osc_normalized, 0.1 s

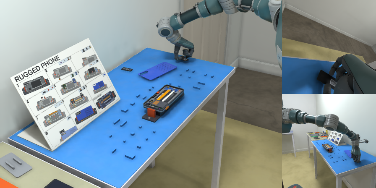R 365 -638 9, -2 -1 -100, -89 -46 2, 11, tips 17 28 107, 18 65 107, 7 43 66, -10 40 58, -21 40 53. Base. Camera 456 1052 799, 7 -86 -50, -100 -6 -3

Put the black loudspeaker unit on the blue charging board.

[0.006, 0.038, 0.118, 0.003, 0.004, 0.074, 1.00, 0.000, 0.000, 0.000, 0.000, 0.000, 0.000, 0.000, 0.000, 0.000, 0.000, 0.000, 0.000, -0.001, 0.003, -0.007, 0.000, 0.000, 0.000]
